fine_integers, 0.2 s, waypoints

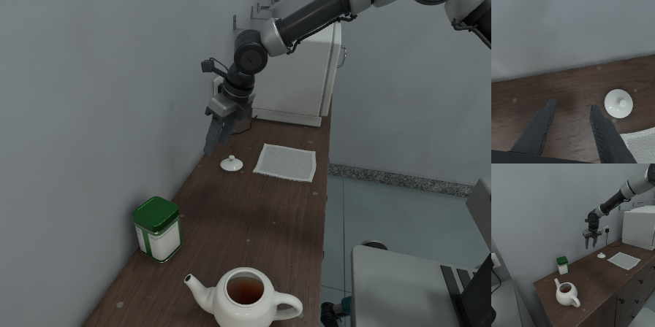R 691 -128 149, 34 -11 -93, -33 -95 -1, 52. Camera 449 539 562, 19 -81 -55, -97 -25 3
69096,-12770,14906,29958,-5022,5518,5225

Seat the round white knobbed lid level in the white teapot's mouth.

68665,-19083,12906,30163,-4263,5707,4975
